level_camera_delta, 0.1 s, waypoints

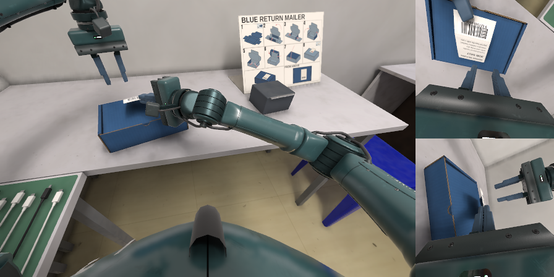R -173 229 382, -84 20 50, -10 -97 21, 0. L -264 199 444, 0 100 -1, -90 -1 -44, 35. Base. Head 0 45. Camera 364, 0 71 71, 100 0 0

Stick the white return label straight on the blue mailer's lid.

R501524500500500500499 L515520506 B500500500 E501500
